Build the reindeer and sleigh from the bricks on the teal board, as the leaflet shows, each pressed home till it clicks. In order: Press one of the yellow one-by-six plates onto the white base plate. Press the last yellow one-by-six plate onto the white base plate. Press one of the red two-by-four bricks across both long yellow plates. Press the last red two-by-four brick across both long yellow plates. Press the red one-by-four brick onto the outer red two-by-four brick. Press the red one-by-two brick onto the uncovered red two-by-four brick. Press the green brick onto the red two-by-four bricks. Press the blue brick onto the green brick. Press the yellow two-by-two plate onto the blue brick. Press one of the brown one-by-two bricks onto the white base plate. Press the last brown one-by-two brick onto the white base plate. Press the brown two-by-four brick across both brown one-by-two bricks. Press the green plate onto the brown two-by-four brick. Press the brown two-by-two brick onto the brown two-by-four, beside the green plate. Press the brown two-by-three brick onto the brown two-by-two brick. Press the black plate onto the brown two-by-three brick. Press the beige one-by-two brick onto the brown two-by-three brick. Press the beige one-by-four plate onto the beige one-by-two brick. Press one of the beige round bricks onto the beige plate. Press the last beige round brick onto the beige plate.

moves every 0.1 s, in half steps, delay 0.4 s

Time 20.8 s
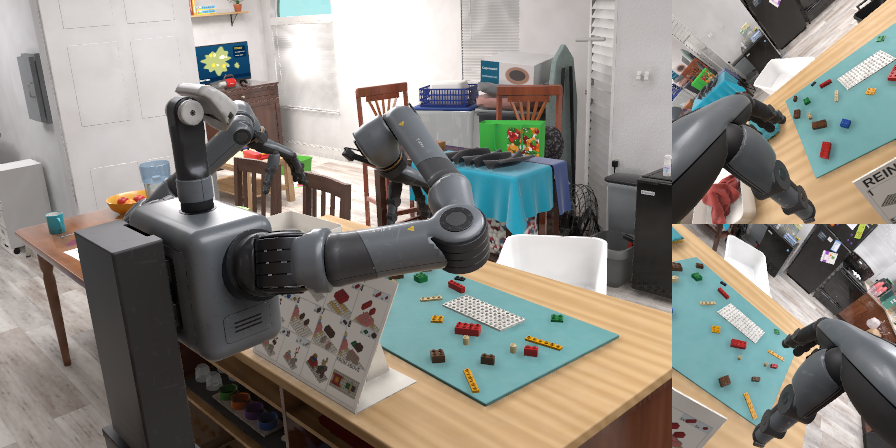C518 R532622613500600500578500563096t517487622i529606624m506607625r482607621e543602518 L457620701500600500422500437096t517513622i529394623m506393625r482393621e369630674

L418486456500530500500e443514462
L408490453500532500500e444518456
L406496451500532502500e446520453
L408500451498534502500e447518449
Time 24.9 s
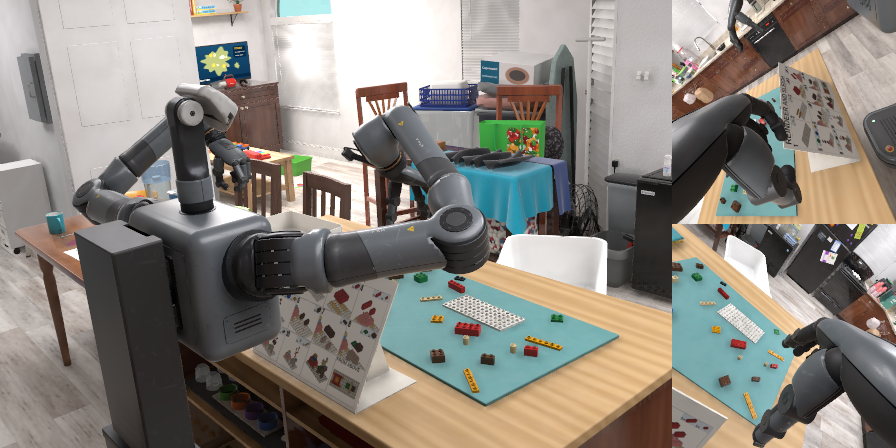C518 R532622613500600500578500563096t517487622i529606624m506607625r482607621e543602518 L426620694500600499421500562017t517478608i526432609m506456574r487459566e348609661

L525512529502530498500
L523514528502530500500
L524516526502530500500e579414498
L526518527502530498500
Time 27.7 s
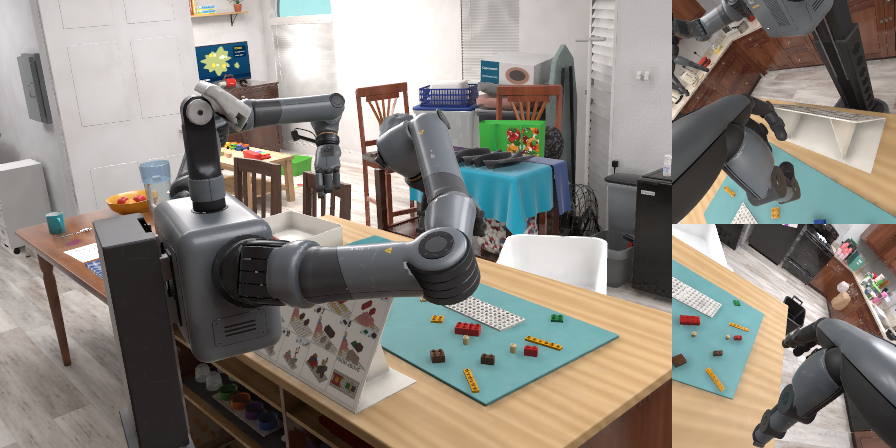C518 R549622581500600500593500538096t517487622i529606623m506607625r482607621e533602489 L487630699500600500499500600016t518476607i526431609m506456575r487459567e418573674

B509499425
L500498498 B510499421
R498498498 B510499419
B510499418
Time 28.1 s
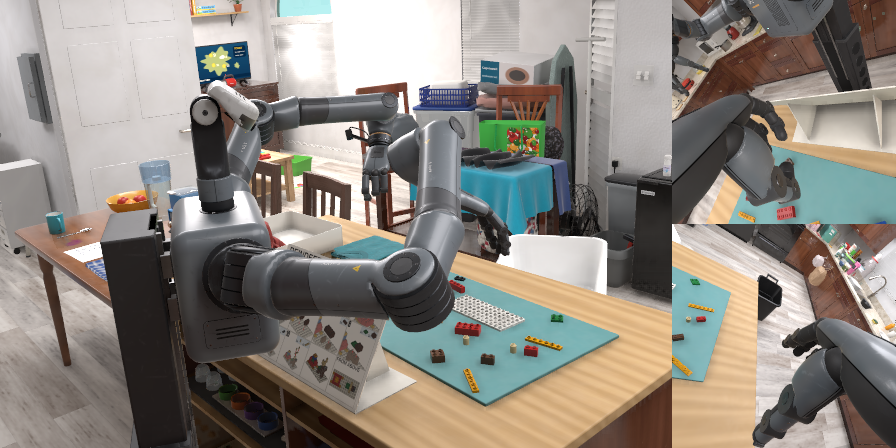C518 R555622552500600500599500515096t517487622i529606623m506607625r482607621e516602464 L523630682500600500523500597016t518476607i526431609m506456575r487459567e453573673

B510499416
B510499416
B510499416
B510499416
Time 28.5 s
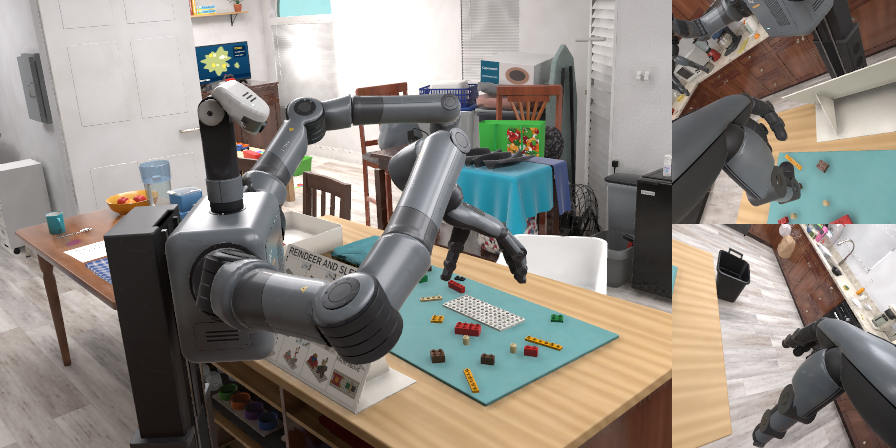C518 R554622525500600500600500494096t517487622i529606623m506607625r482607621e501602450 L551630659500600500543500590016t518476607i526431609m506456575r487459567e477573667

R498500500 B510499416
B510499416
B510499417
B510499419
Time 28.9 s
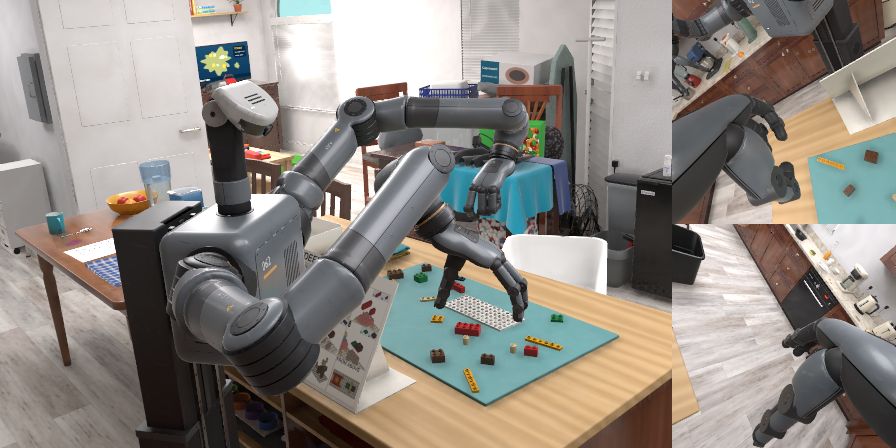C518 R544622490500600501594500465096t517487622i529606623m506607625r482607621e468602432 L580630619499600500567500574016t518476607i526431609m506456575r487459567e514573645

B510499421
B509499424
B509499426
B508499430
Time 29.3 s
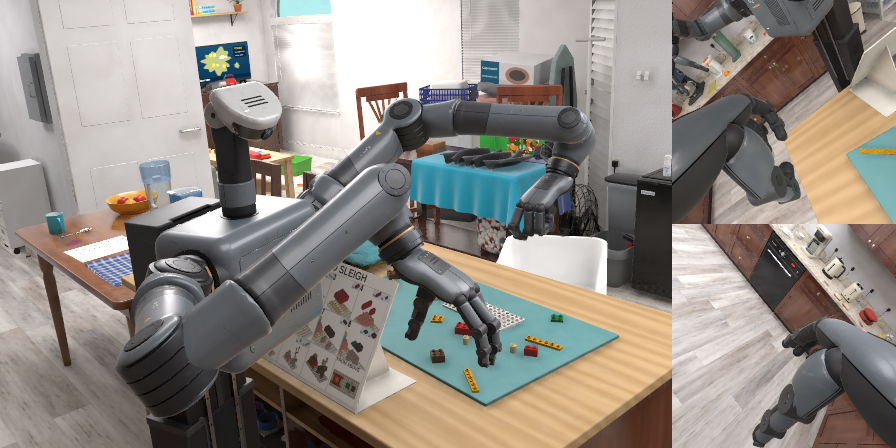C518 R528622463500600501582500442096t517487622i529606623m506607625r482607621e439602426 L595630579500600500584500554016t518476607i526431609m506456575r487459567e538573621

B508499433
B508499436
B507499440
L500500502 B506499445
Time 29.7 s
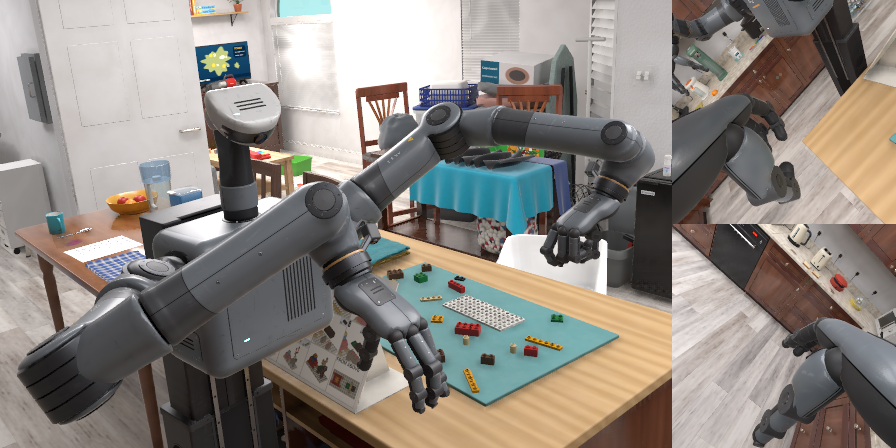C518 R507622443500600501566500425096t517487622i529606623m506607625r482607621e413602427 L599630540500600500594500534016t518476607i526431609m506456575r487459567e554573594

B506499449
B506499453
R502500502 B505499458
R502500500 B504499463
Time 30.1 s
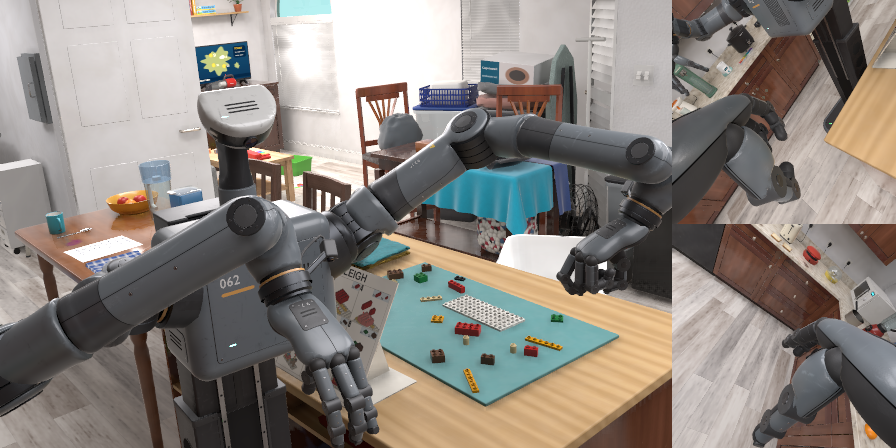C518 R490622431500600501553500415096t517487622i529606623m506607625r482607621e396602431 L597630512500600500599500517016t518476607i526431609m506456575r487459567e560573575

B504499468
B503499473
B502499479
L502500504 B502499484
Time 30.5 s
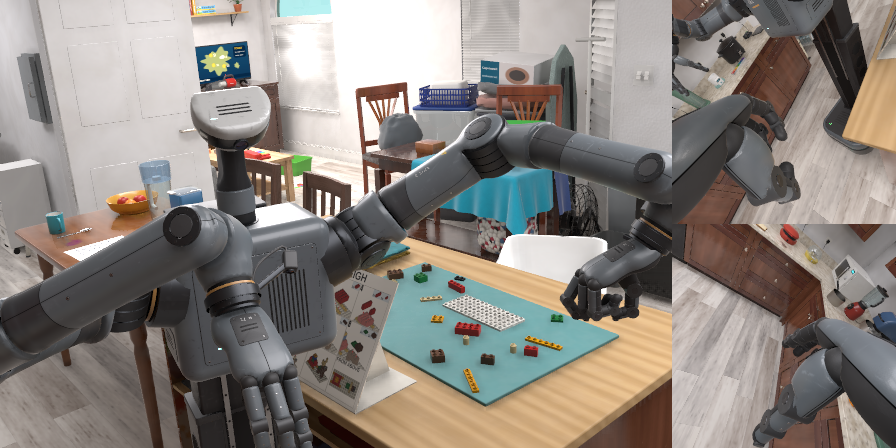C518 R474622424500600500541500409096t517487622i529606623m506607625r482607621e380602438 L591630489500600500600500503016t518476607i526431609m506456575r487459567e564573556

R504498502 L502500504500498500500 B501499489
L502500502
R502500502
hold
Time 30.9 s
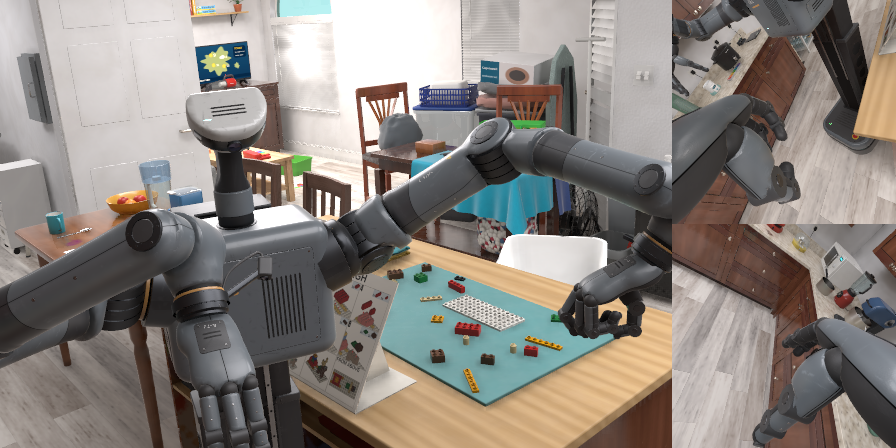C518 R465622421500600500533500406096t517487622i529606624m506607625r482607621e372602442 L586630477500600500600500496016t518476607i526431609m506456575r487459567e565573545

hold
hold
B500500500
B496500502
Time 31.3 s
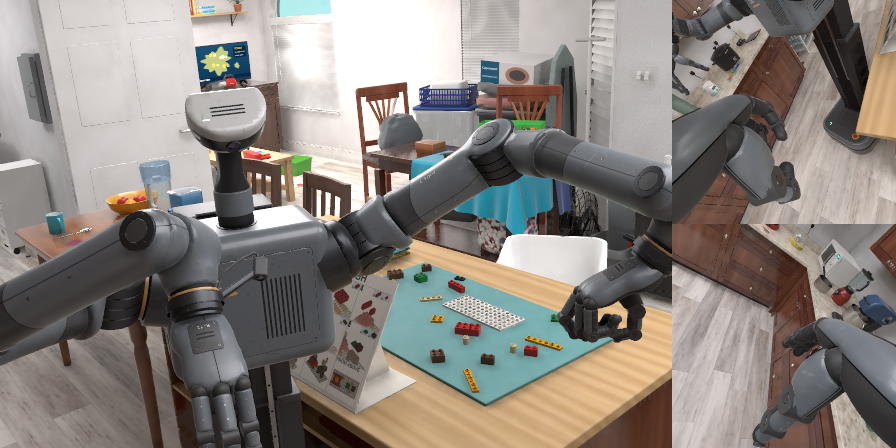C518 R464622421500600500532500405096t517487622i529606624m506607625r482607621e370602443 L586630475500600501600500495016t518476607i526431609m506456575r487459567e565574543

B488500507
B477500511
B467500514
B458500516
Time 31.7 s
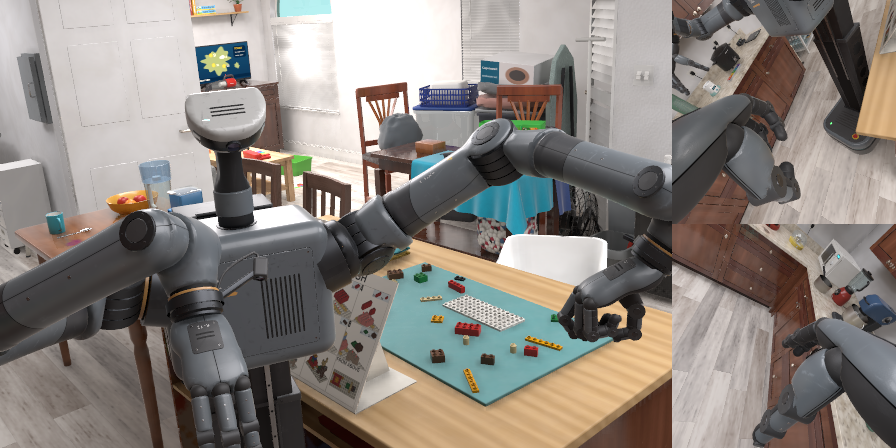C518 R464622421500600500532500405096t517487622i529606623m506607625r482607621e370602443 L586630475500600501600500495016t518476607i526431609m506456575r487459567e565574543

B451500521
R498498504 B444499526
L500498502 B439499531
B436499533
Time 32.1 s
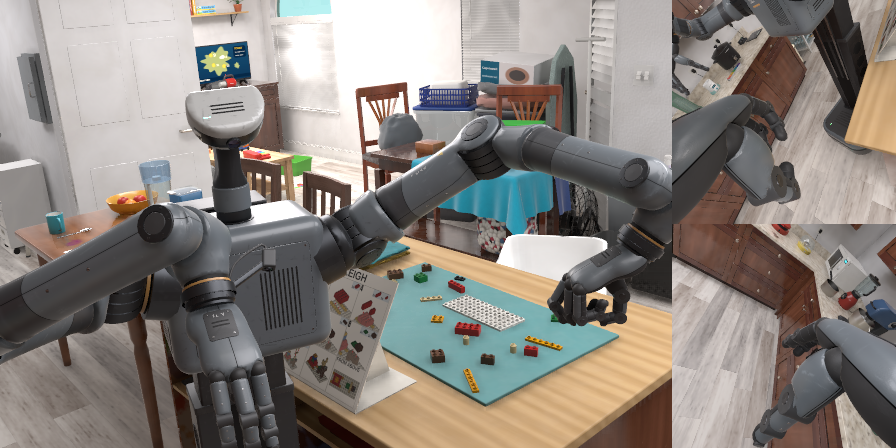C518 R466622435500600501538501407096t517487622i529606623m506607625r482607621e372602452 L585630497500600501600500501016t518476607i526431609m506456575r487459567e560574563

B434499534
B434498536
B436498536
B440498532
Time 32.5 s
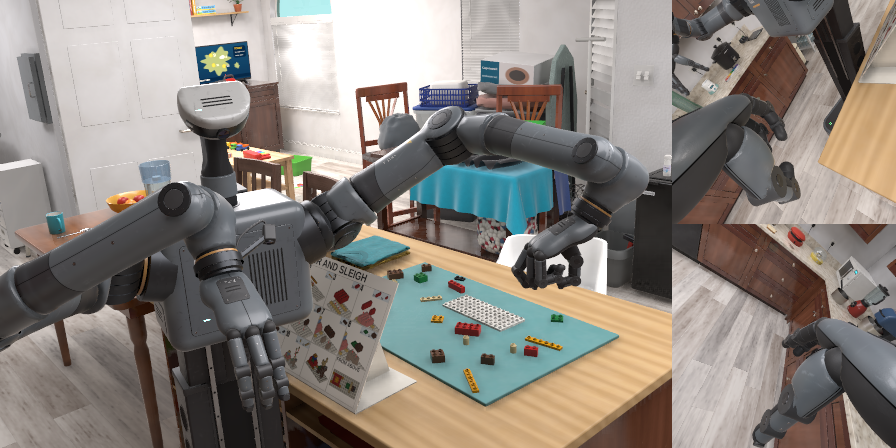C518 R467622462500600501546500411096t517487622i529606623m506607625r482607621e371602470 L579630534500600501599500510016t518476607i526431609m506456575r487459567e548574598

B444499528
L501502494 B450499526
B458499523
B466500519
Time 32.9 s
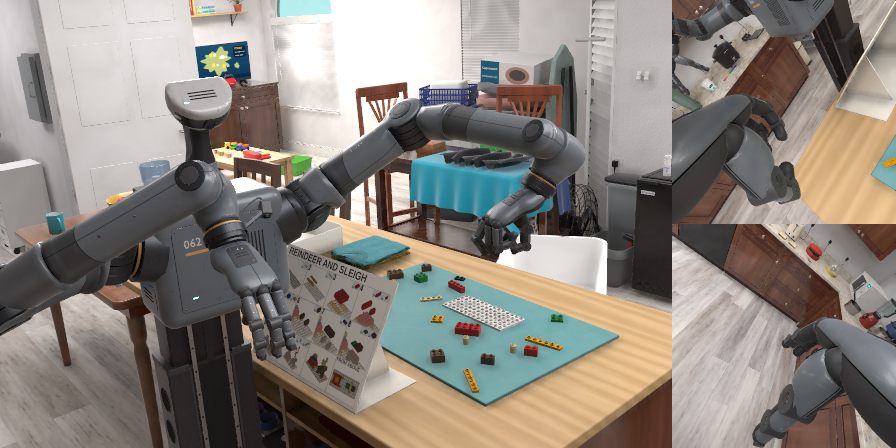C518 R465622492500600500555500417096t517487622i529606623m506607625r482607621e369602489 L569630576500600500598500521016t518476607i526431609m506456575r487459567e531574635

R501502494 L503502494 B476500512
B487500507
hold
hold
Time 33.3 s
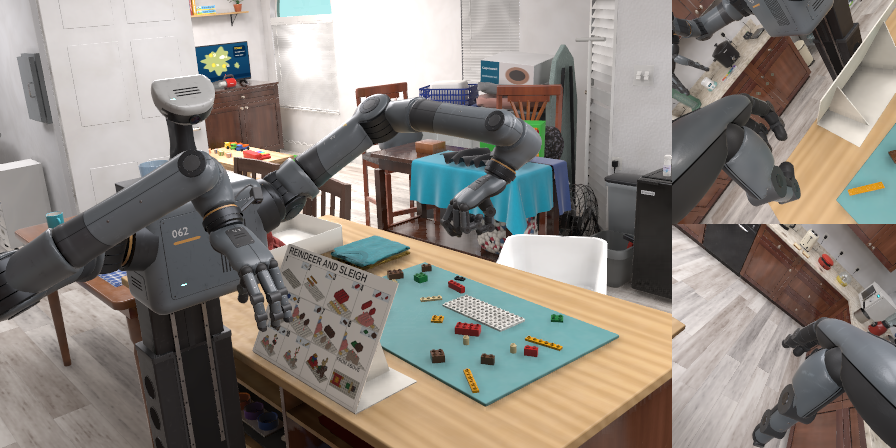C518 R462622510500600500561500421096t517487622i529606623m506607625r482607621e367602499 L560630601500600500596500527016t518476607i526431609m506456575r487459567e520574655

hold
R502500502
hold
hold
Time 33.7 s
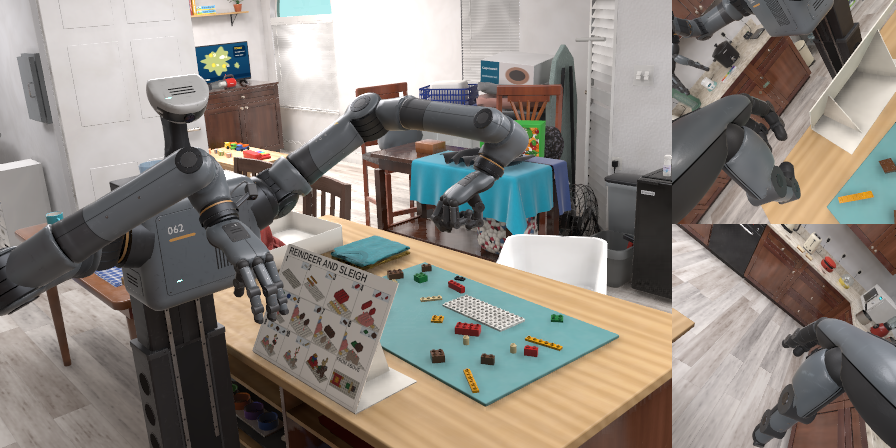C518 R460622514500600500562500421096t517487622i529606623m506607625r482607621e365602504 L557630606500600500596500529016t518476607i526431609m506456575r487459567e515574663

hold
hold
hold
L502500504
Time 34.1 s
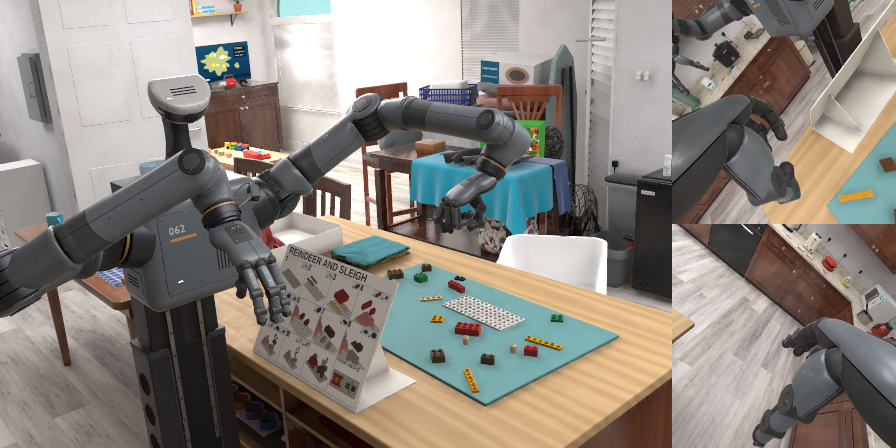C518 R461622514500600500562500422096t517487622i529606623m506607625r482607621e365602504 L557630607500600500596500529016t518476607i526431609m506456575r487459567e515574663

L508498517500496498500
L519496534498492496500
L529498551499490494500
L538504568499486492500e496514544
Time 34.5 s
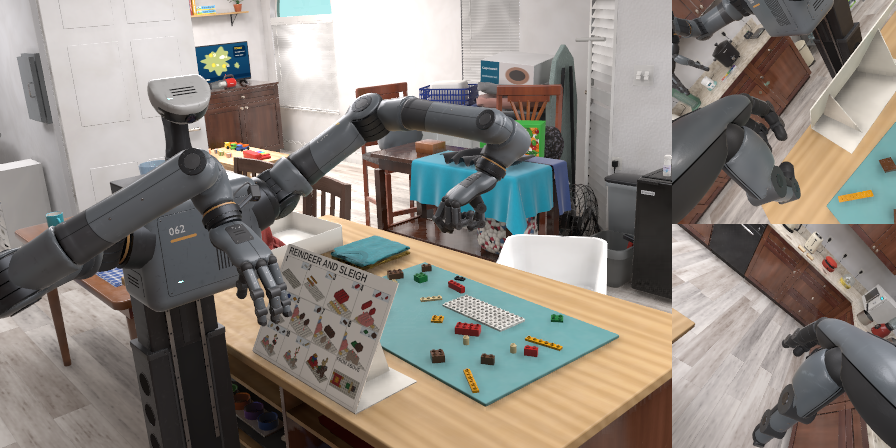C518 R461622514500600501562500422096t517487622i529606623m506607625r482607621e366602504 L558630606500600501596500529016t518476607i526431609m506456575r487459567e515574663

L543512578499484492500e495520550
L540524584499484494500e499534556
L538542588498482496500e500546558
L532560581500484498500
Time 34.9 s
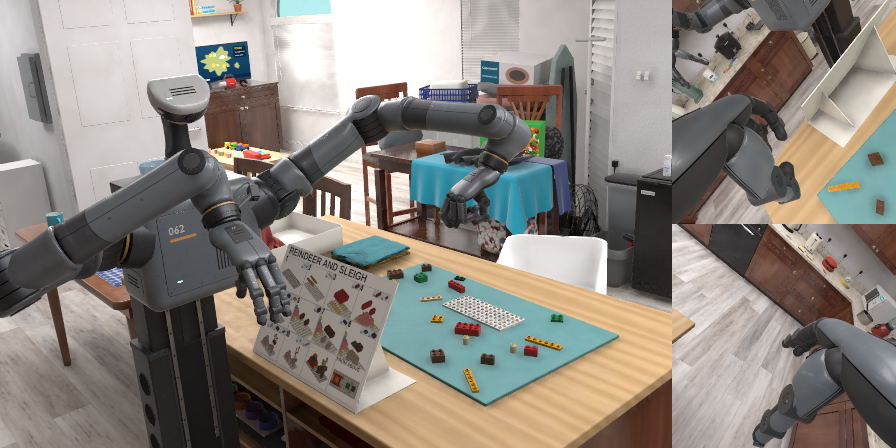C518 R461622514500600501562500422096t517487622i529606623m506607625r482607621e366602504 L564630617504600500593496537016t518476607i526431609m506456575r487459567e515576671

L524578567500488502500e508574547
L516596544500492504500e511582535
L507608515499498506500e518590518
L497614486499504508500
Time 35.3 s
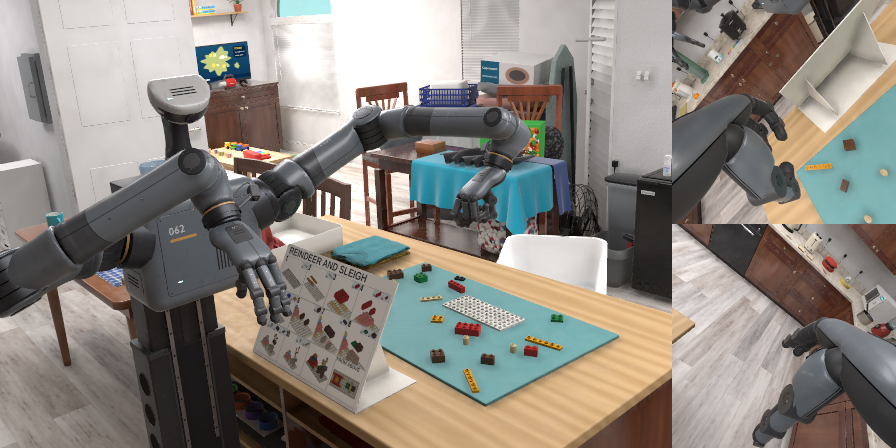C518 R461622514500600501562500422096t517487622i529606623m506607625r482607621e366602504 L572639636508600499587494549016t518476607i526431609m506456575r487459567e515587683

L490612457501508508500
R498500498 L484604434501514506500
L478592419500518504500e522570458
L472576413500520502500
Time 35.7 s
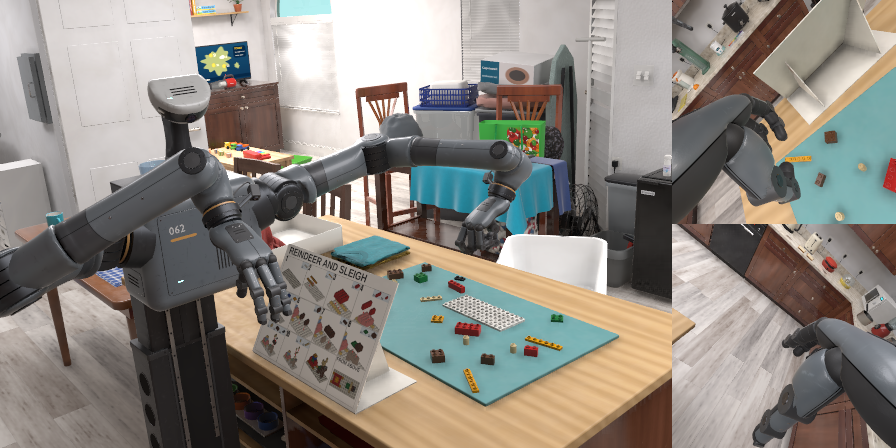C518 R461622514500600500562500422096t517487622i529606623m506607625r482607621e366602504 L574659641503600498586498551016t518476607i526431609m506456575r487459567e517601688

R500500500 L470560411502522498500
L472544417502520498500
L475532427500518498500e510526457
L481522444498514496500
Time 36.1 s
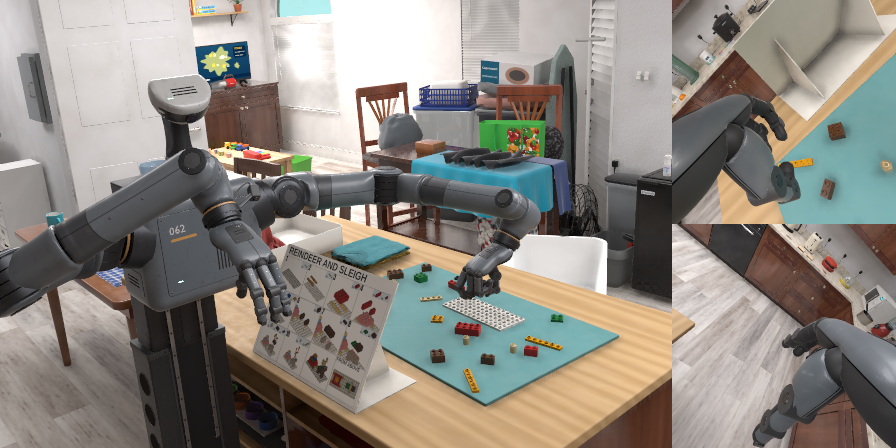C518 R461622514500600500562500422096t517487622i529606623m506607625r482607621e365602504 L570681626498600499591503541016t518476607i526431609m506456575r487459567e522621681

L487512465500508496500
L494504483
hold
L500500502498500500500
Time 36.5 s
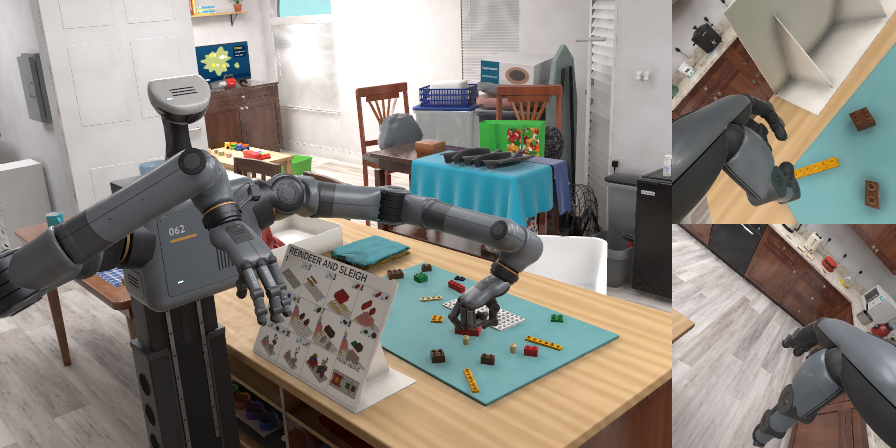C518 R461622514500600500562500422096t517487622i529606623m506607625r482607621e366602504 L564691607499600500597501525016t518476607i526431609m506456575r487459567e526631668

hold
hold
L498512500
L498528500500500502500
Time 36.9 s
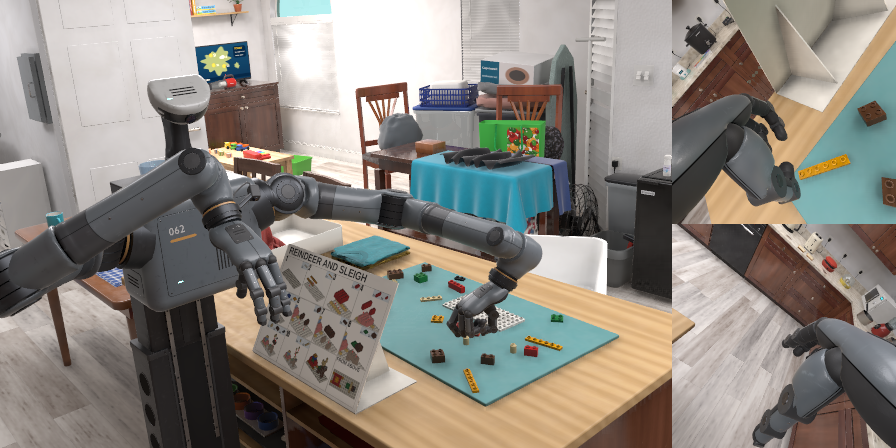C518 R461622514500600500562500422096t517487622i529606623m506607625r482607621e366602504 L564692605500600501597500524016t518476607i526431609m506456575r487459567e526632667

L500546500
L502558500
R500500500 L500560500
L498552500
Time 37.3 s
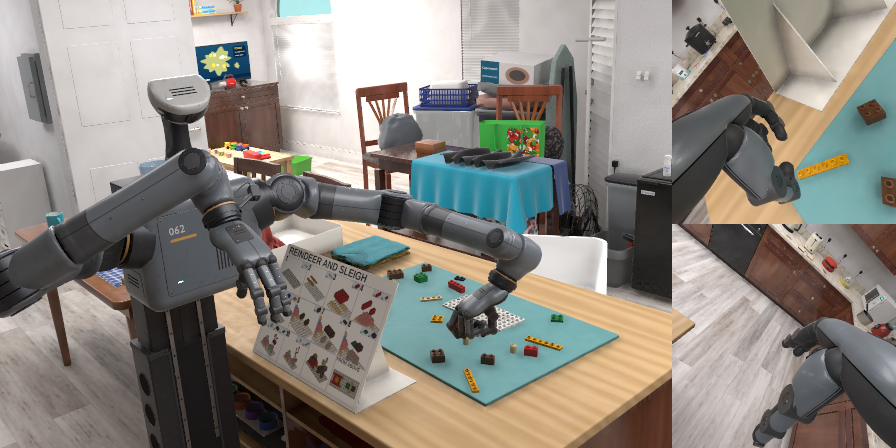C518 R461622514500600500562500422096t517487622i529606623m506607625r482607621e366602504 L563695605500600500597500524016t518476607i526431609m506456575r487459567e526634667

L498538500
L500524502
L498512500
hold
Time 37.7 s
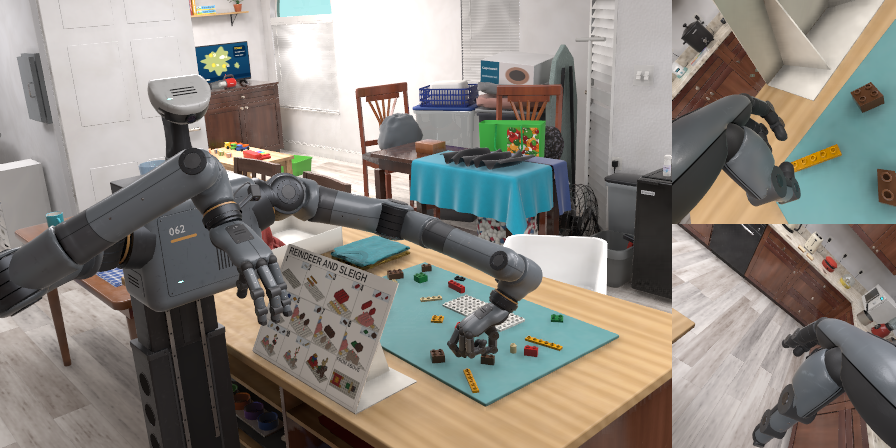C518 R461622514500600500562500422096t517487622i529606623m506607625r482607621e366602504 L563707605499600500597501524016t518476607i526431609m506456575r487459567e525639663

hold
L500500502
L500502502
L496512504500502498500
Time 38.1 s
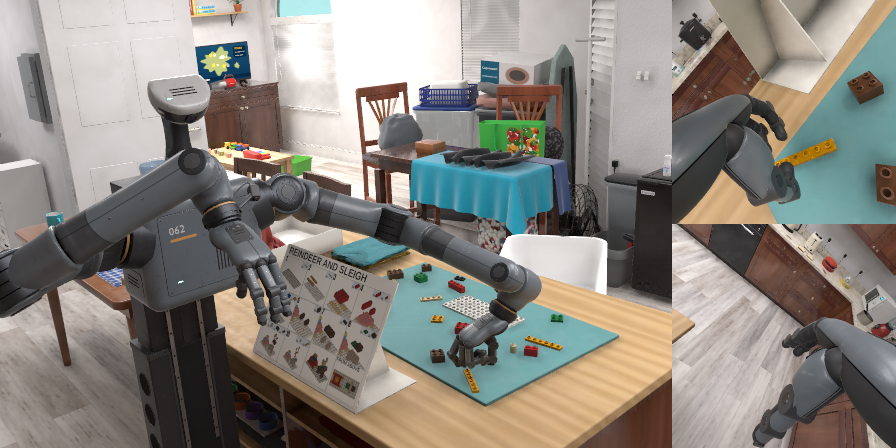C518 R461622514500600500562500422096t517487622i529606623m506607625r482607621e366602504 L563710605499600500597501524016t518476607i526431609m506456575r487459567e525641662

L489524505500504498500
L492534503
L496538502500502500500
L498534500
L500524500
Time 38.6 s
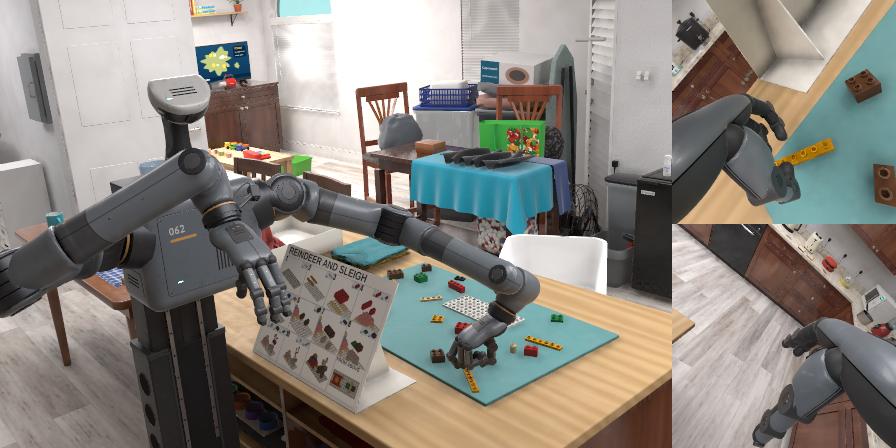C518 R461622514500600500562500422096t517487622i529606623m506607625r482607621e366602504 L563712605500600500597500523016t518476607i526431609m506456575r487459567e524641663

L498512500
hold
hold
hold
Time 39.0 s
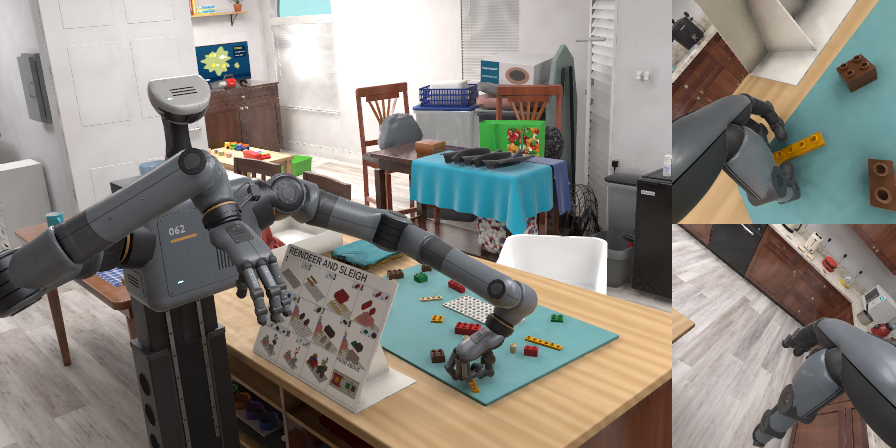C518 R461622514500600500562500422096t517487622i529606623m506607625r482607621e366602504 L562721606500600500598500522016t518476607i526431609m506456575r487459567e523645661

hold
L500502500
hold
hold
Lt500498500i500502500
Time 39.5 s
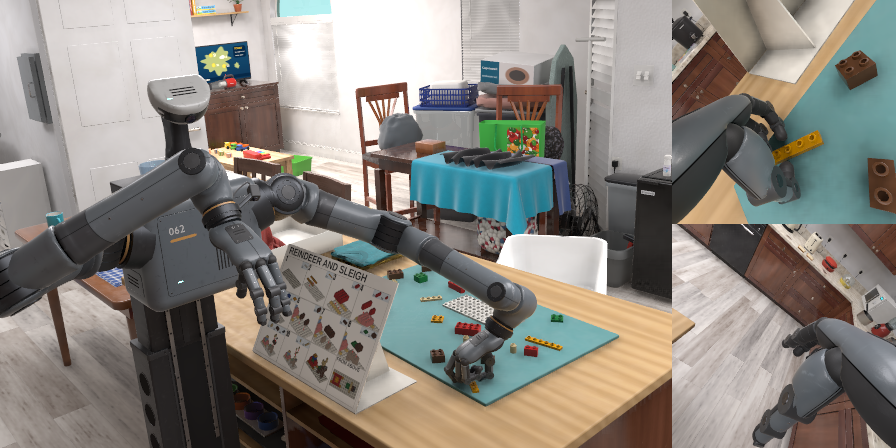C518 R461622514500600500562500422096t517487622i529606623m506607625r482607621e366602504 L562721606500600500598500522016t518476607i526431609m506456575r487459567e523645661

Lt500495500i500505500
hold
Li500505500
Li500505500
Lt500499500i500505500
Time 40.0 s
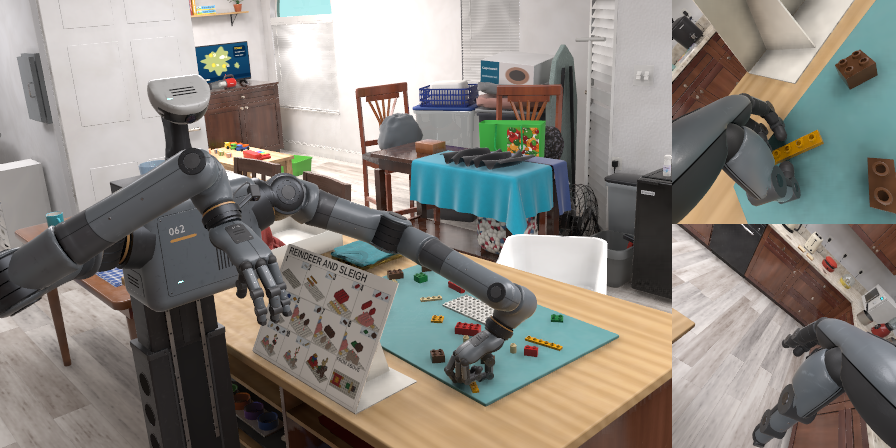C518 R461622514500600500562500422096t517487622i529606623m506607625r482607621e366602504 L562721606500600500598500522014t518475607i526432609m506456575r487459567e523645660

Lt500498500i500505500
Lt500497500i500505500
Lt499497500i500500501
L502502500t500496498i500505497m500500499r500500499
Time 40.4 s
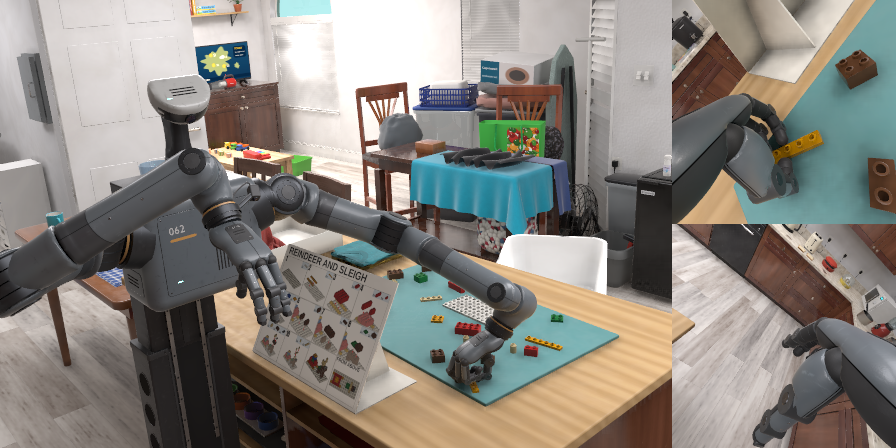C518 R461622514500600500562500422096t517487622i529606623m506607625r482607621e366602504 L562721606500600500598500522006t518471607i525440609m506456575r487459567e523645660

Lt501490495i499510493m500500497r500500497
Lt503486493i499515490
L500502500m500500497r500500497
Lt503485493i499516490m500500497r500500497
Lm500500497r500500497
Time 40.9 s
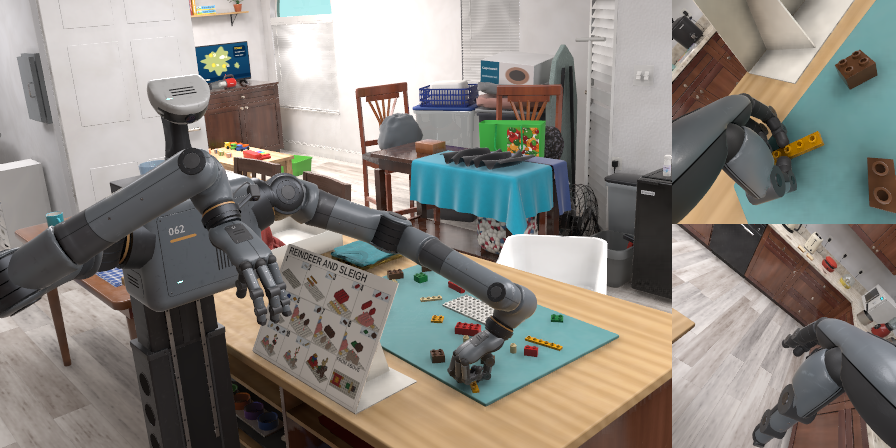C518 R461622514500600500562500422096t517487622i529606623m506607625r482607621e366602504 L562721606500600500598500522003t517468607i525442609m506456574r487459566e523645660

Lm500500497r500500497
L500504500
Lm500500497r500499497
hold
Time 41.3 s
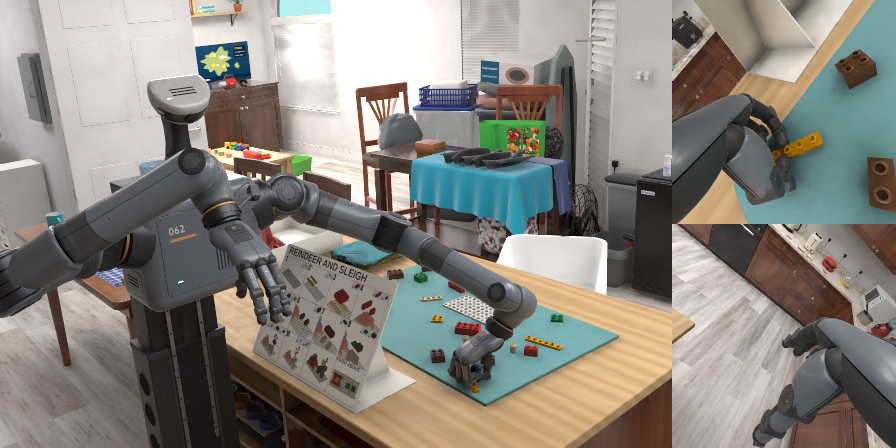C518 R461622514500600500562500422096t517487622i529606623m506607625r482607621e366602504 L562721606500600500598500522002t517468607i525442609m506456569r487459562e523645660

Lm500500497r500499498
hold
L500502500m500499498r500499499
L500490500
L500476500
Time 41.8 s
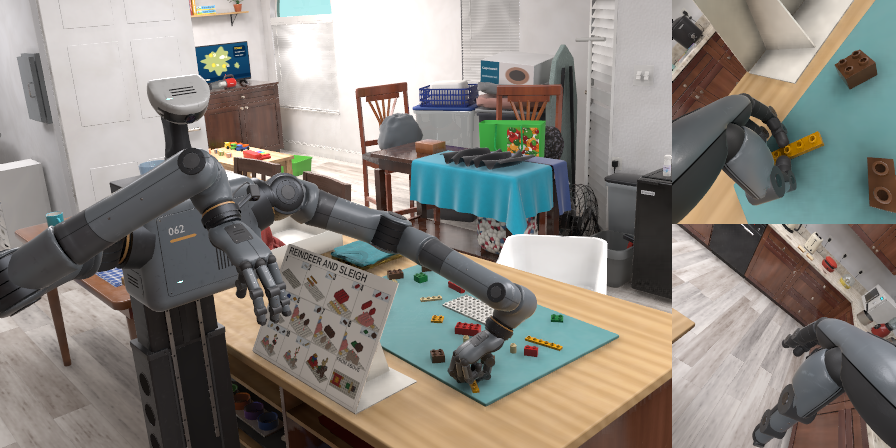C518 R461622514500600500562500422096t517487622i529606623m506607625r482607621e366602504 L562721606500600500598500522003t517468607i525442609m506456565r487458558e523645660

L500462496500494500500
L499458490500486500500
L502454482500480500500
L504452476500476502500
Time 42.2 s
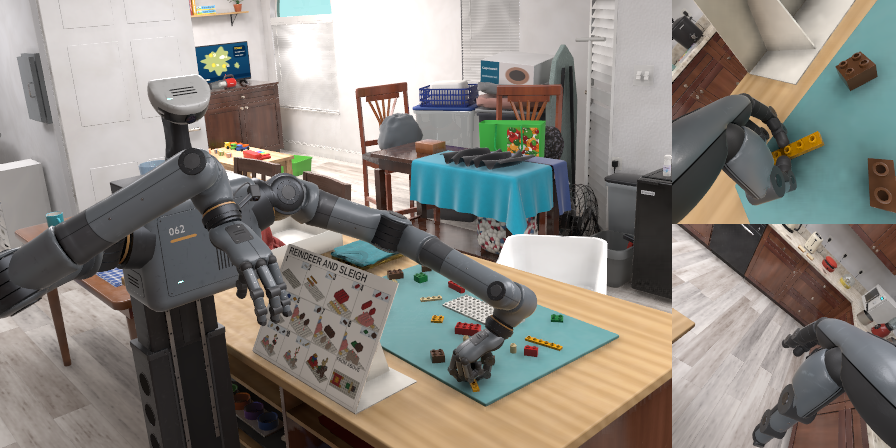C518 R461622514500600500562500422096t517487622i529606623m506607625r482607621e366602504 L562720606500600500598500522003t517468607i525442609m506455564r486457557e523645661

L509452471500470502500
L509456467500464500500
L511462469500462500500
L513468471498462500500
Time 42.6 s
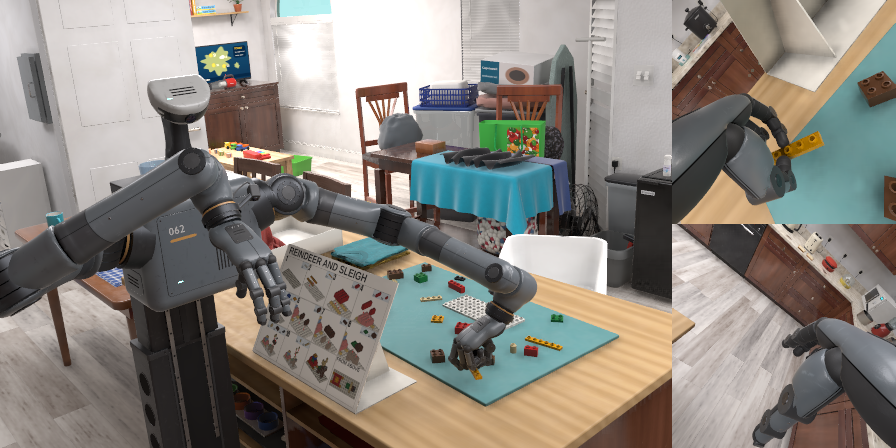C518 R461622514500600500562500422096t517487622i529606623m506607625r482607621e366602504 L562710603501600500594499533003t517468607i525442609m506455563r486457557e524642664

L515478469498462500500
L519490472500462500500e502492502
L521496472500462500500
L523498474498464500500
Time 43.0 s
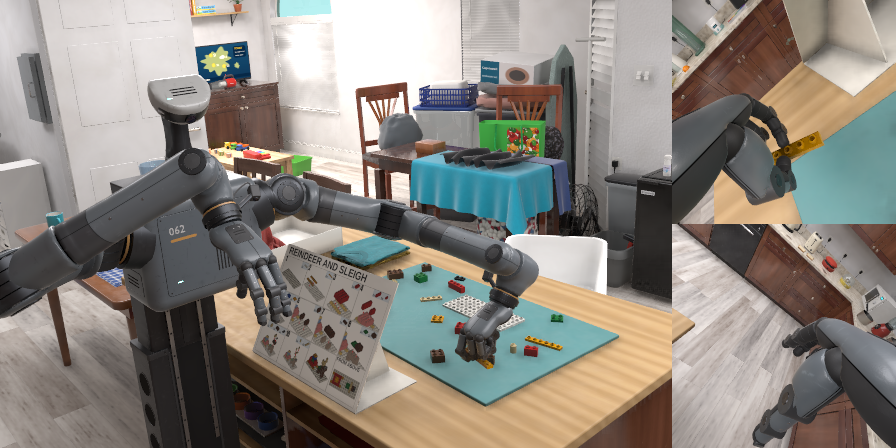C518 R461622514500600500562500422096t517487622i529606623m506607625r482607621e366602504 L564701596500600501582500557003t517468607i525442609m506455563r486457557e524639666

L522498476498464500500
L524498480500462498500
L525498486500462498500
L525498492500464498500
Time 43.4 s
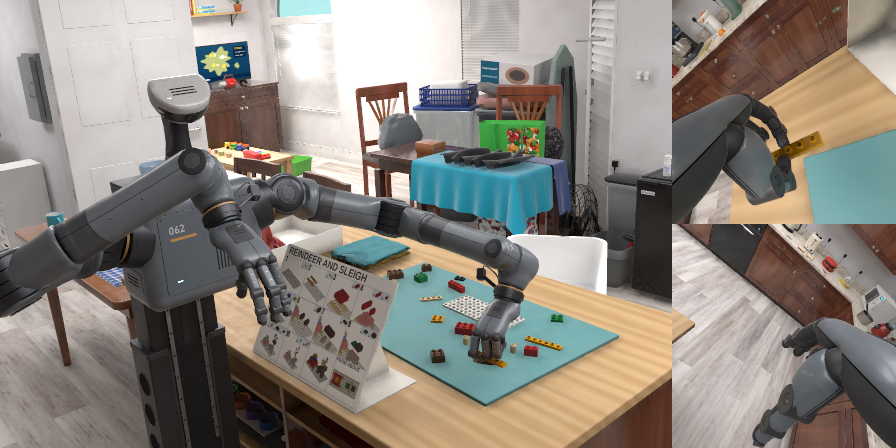C518 R461622514500600500562500422096t517487622i529606623m506607625r482607621e366602504 L569698590500600500562500579003t517468607i525442609m506455563r486457557e524637667

L526498499500464500500
L526498505498462500500
L525498512498462498500
L524498518500462498500
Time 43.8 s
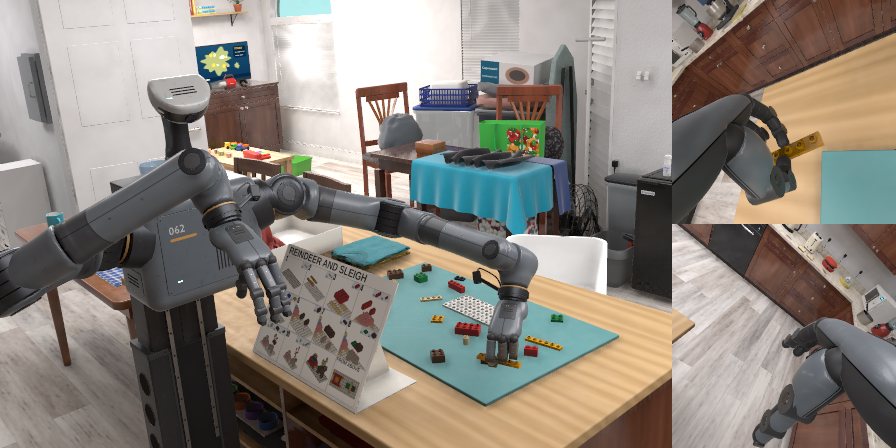C518 R461622514500600500562500422096t517487622i529606623m506607625r482607621e366602504 L575698586500600501534500594003t517468607i525442609m506455563r486457557e524638668

L524496524500464500500
L521498530500464500500e493476533
L521498534500462498500
L522498540500462498500
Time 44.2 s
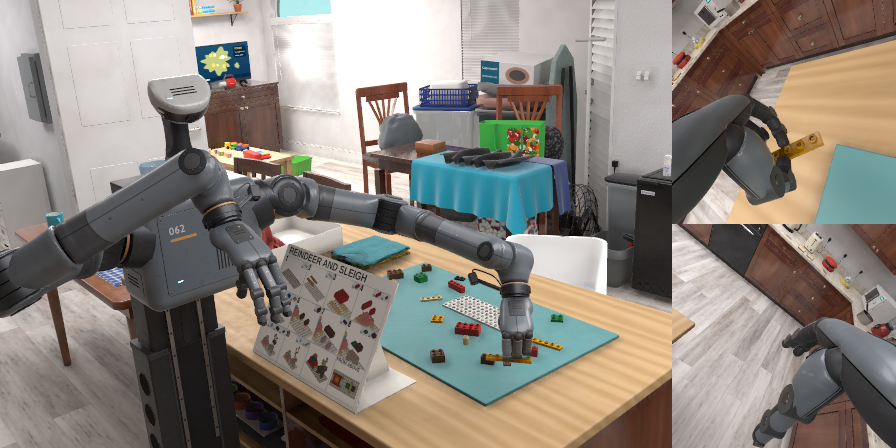C518 R461622514500600501562500422096t517487622i529606623m506607625r482607621e366602504 L580698587500600500509500600003t517468607i525442609m506455563r486457557e523637672

L522498546500464500500
L519498552500464500500
L518498558500462500500
L516498562500462500500
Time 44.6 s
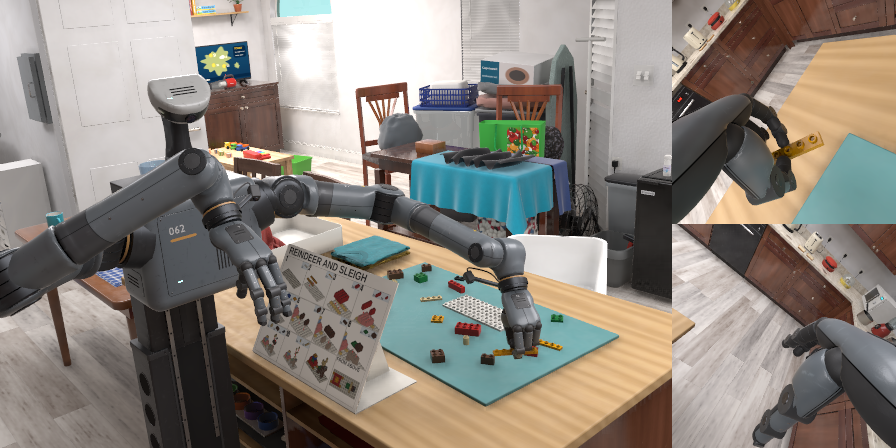C518 R461622514500600501562500422096t517487622i529606623m506607625r482607621e366602504 L585697594500600500480500598003t517468607i525442609m506455563r486457557e521632679

L516496564500462498500
L514498568500464498500
L511498571500464500500
L511498573500462500500
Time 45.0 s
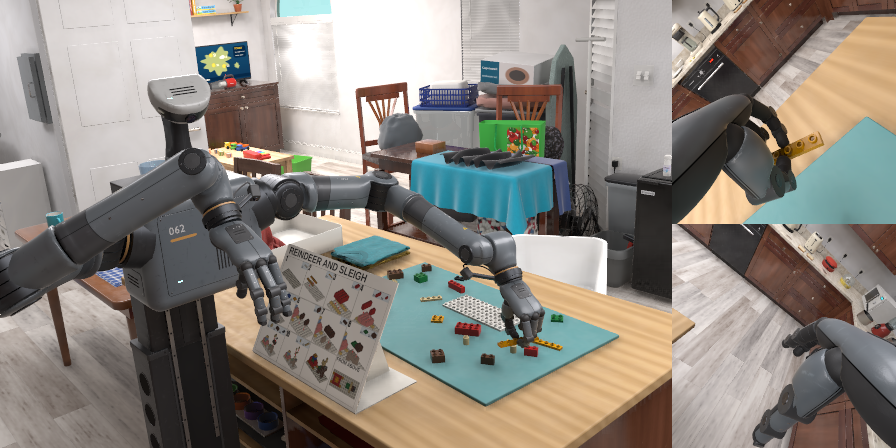C518 R461622514500600501562500422096t517487622i529606623m506607625r482607621e366602504 L590697608499600500449500586003t517468607i525442609m506455563r486457557e517623689

L509498577500462500500
L506498579500464500500
L504498581500462500500
L504500585500462500500
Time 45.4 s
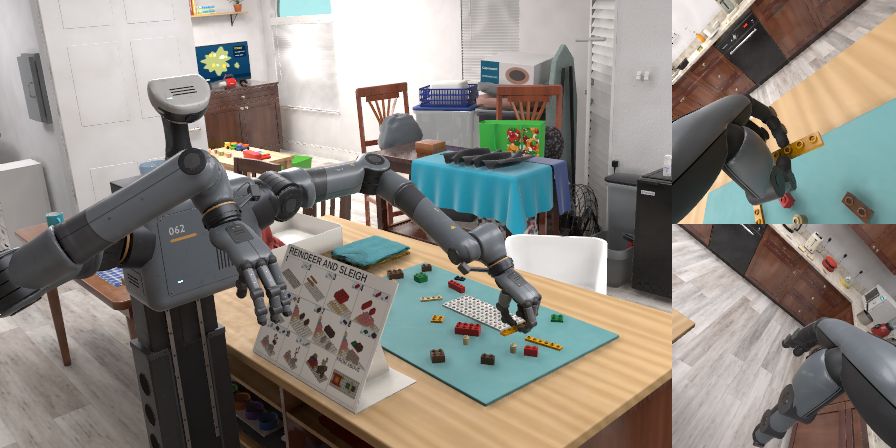C518 R461622514500600501562500422096t517487622i529606623m506607625r482607621e366602504 L592696624500600500427500568003t517468607i525442609m506455563r486457557e513613695

L503500589502462500500
L501498591502462500500
L497498588500462500500
L494500586500462500500e453538532
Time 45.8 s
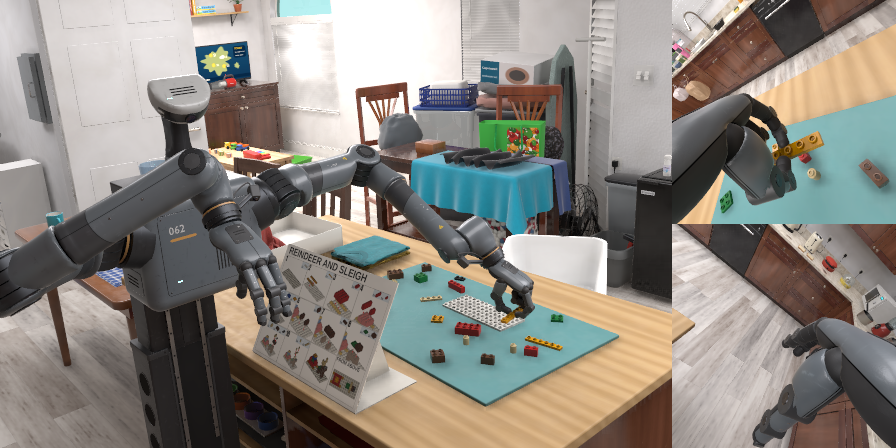C518 R461622514500600501562500422096t517487622i529606623m506607625r482607621e366602504 L593696639500600499412500548003t517468607i525442609m506455563r486457557e508611701

L492500584502462500500e455544526
L492500586502462500500e454550522
L490500585502462500500e456542518
L488500581500464500500e459542512
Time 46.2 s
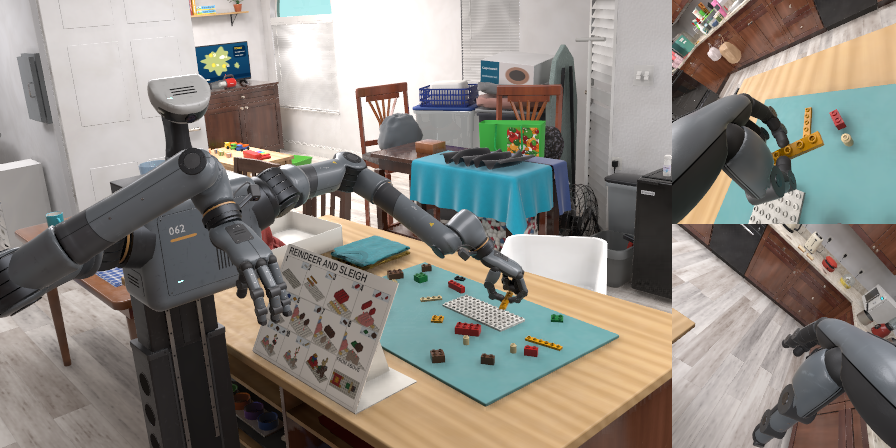C518 R461622514500600501562500422096t517487622i529606623m506607625r482607621e366602504 L593696659500600499402500520003t517468607i525442609m506455563r486457557e498616709

L486504579500464500500t504485493i499517489e463544506
L485512577502462500500
L483520573502462500500
L481524569500464500500
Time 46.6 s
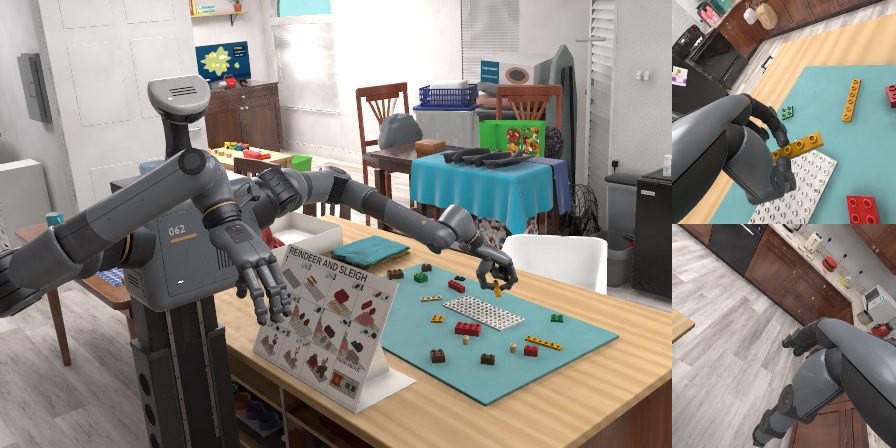C518 R461622514500600500562500422096t517487622i529606623m506607625r482607621e366602504 L591695680500600499401500488003t517468607i525442609m506455563r486457557e485629715

L480530566500462500500
L480534562502462500500
L481536554502466500500e490518497
L479538548500470500500e492516497
